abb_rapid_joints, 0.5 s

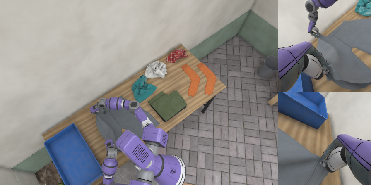R joints 93 50 -69 59 85 -49 -25, 654 -373 99, 3 -9 -100, 91 42 -1, 0, tips 17 45 122, 20 60 126, 4 57 125, -12 51 122. L joints 78 11 -56 124 41 -99 33, 393 -91 204, 0 0 -100, -66 75 0, 0, tips 16 -45 122, 21 -57 126, 5 -52 123, -12 -50 122. Torso joints 425. Base. Camera 10 185 1983, 14 -41 -90, -97 -23 -5
T_ROB_R: MoveAbsJ [92.9,50.5,-68.8,58.7,85.4,-48.6,-24.8], vmax, fine, tool0;
T_ROB_R: g_MoveTo 0.0;
T_ROB_R: Set_thumb [17.2,44.8,121.6];
T_ROB_R: Set_index [20.1,59.7,126.1];
T_ROB_R: Set_middle [3.9,56.5,124.9];
T_ROB_R: Set_ring [-12.3,51.2,122.0];
T_ROB_L: MoveAbsJ [78.1,11.2,-55.6,124.1,41.4,-99.4,33.0], vmax, fine, tool0;
T_ROB_L: g_MoveTo 0.0;
T_ROB_L: Set_thumb [16.0,-44.6,122.0];
T_ROB_L: Set_index [21.4,-57.4,125.9];
T_ROB_L: Set_middle [4.8,-52.2,123.3];
T_ROB_L: Set_ring [-12.1,-49.5,121.7];
Set_torso [425.0];
Set_base [0.0,0.0,0.0];

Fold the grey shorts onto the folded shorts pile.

T_ROB_R: MoveAbsJ [93.0,52.3,-68.5,60.3,85.9,-49.4,-24.9], vmax, fine, tool0;
T_ROB_R: Set_thumb [20.6,74.5,104.4];
T_ROB_R: Set_index [19.7,33.2,114.0];
T_ROB_R: Set_middle [4.7,45.3,119.1];
T_ROB_R: Set_ring [-12.3,52.0,122.0];
T_ROB_L: MoveAbsJ [86.6,8.4,-63.6,123.7,45.7,-97.0,42.0], vmax, fine, tool0;
T_ROB_L: Set_thumb [20.2,-76.3,103.0];
T_ROB_L: Set_index [19.2,-32.8,114.3];
T_ROB_L: Set_middle [5.1,-44.2,119.2];
Set_torso [426.0];
